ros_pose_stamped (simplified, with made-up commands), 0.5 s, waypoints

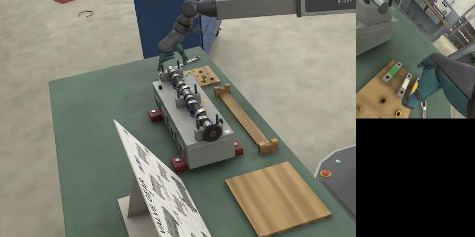R 796 -361 57, -1 0 -100, 100 5 -1, 60, tips 15 -7 122, 15 100 119, 6 36 87, -9 32 79, -18 32 71. Base. Camera 1156 1193 850, -19 -82 -55, -95 29 -12
pose: {position: {x: 0.7963, y: -0.3613, z: 0.0569}, orientation: {x: -0.690, y: -0.724, z: 0.003, w: 0.001}}
gripper: {position: 0.0602}
thumb: {thumb_x: 0.0147, thumb_y: -0.0068, thumb_z: 0.1218}
index: {index_x: 0.0150, index_y: 0.1005, index_z: 0.1195}
middle: {middle_x: 0.0060, middle_y: 0.0363, middle_z: 0.0868}
ring: {ring_x: -0.0086, ring_y: 0.0316, ring_z: 0.0790}
little: {little_x: -0.0177, little_y: 0.0322, little_z: 0.0705}
base: {forward: 0.0000, left: 0.0000, turn_left: 0.000}

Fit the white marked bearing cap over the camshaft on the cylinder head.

pose: {position: {x: 0.7952, y: -0.3621, z: 0.0083}, orientation: {x: -0.687, y: -0.727, z: 0.000, w: -0.002}}
gripper: {position: 0.0604}
thumb: {thumb_x: 0.0148, thumb_y: -0.0071, thumb_z: 0.1218}
index: {index_x: 0.0150, index_y: 0.1008, index_z: 0.1197}
middle: {middle_x: 0.0059, middle_y: 0.0361, middle_z: 0.0867}
ring: {ring_x: -0.0086, ring_y: 0.0314, ring_z: 0.0783}
little: {little_x: -0.0174, little_y: 0.0324, little_z: 0.0712}
